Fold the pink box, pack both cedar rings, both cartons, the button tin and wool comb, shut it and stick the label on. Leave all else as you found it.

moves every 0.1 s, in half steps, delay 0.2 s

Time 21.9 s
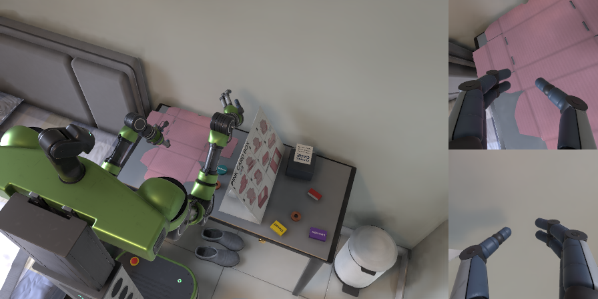C557 R511826529496523597432428514039t500471645i512528647m488528647e477851410 L432882519517582555565532431040t500529645i512472646m488472646e370860430

R488646539464500503500 L425500561502496513500
R501652523461504501500 L428506565498498515500
R509654512459506500500 L433512568496498516500
R512654507455506498500 L443524567492500514500
R511654506453504499500 L454534563491500511500
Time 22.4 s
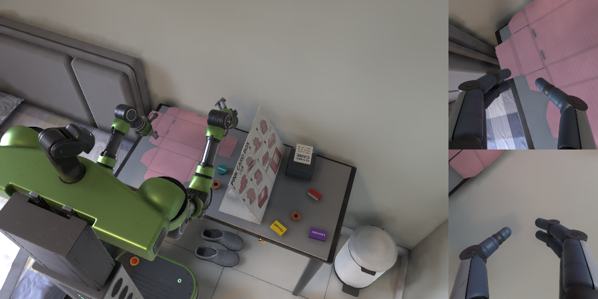C557 R507855539494545589433432530039t500471645i512528647m488528647e475848416 L416883532509582557563539433040t500529645i512472646m488472646e369859435

R493642517457500499500 L470544545493500508500
R478630527464498499500 L484550525
R475610525478496499500 L493550508
R483588514 L498546499
R492556502496500500500 L499532497
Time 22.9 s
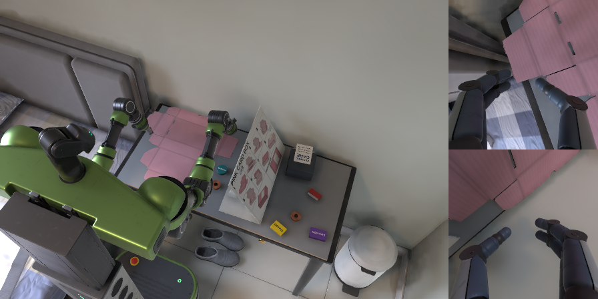C557 R506885542495568573433444548039t500471645i512528647m488528647e475842425 L409891542504585553561540431040t500529645i512472646m488472646e369855445

R496528498
hold
hold
hold
hold
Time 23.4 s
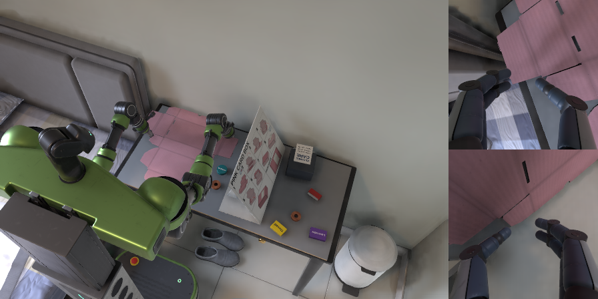C557 R505895543495571571432446550039t500471645i512528647m488528647e475839429 L409896542504585553561540431040t500529645i512472646m488472646e369856444

hold
R501498498
R504498497 L502498496
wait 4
R498504499 L499504497
R498512499 L498512499
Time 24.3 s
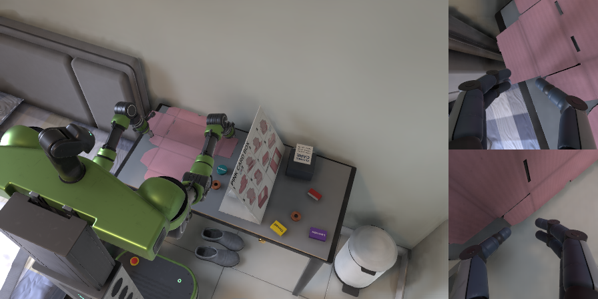C557 R505895543495571571432446550039t500471645i512528647m488528647e475839429 L409896542504585553561540431040t500529645i512472646m488472646e369856443

R498518499 L498520499
R495520497 L498520499
R485514490500498500500 L498516504
R474508477500496500500 L495506509
R458504456500494500500 L480504516500494500500
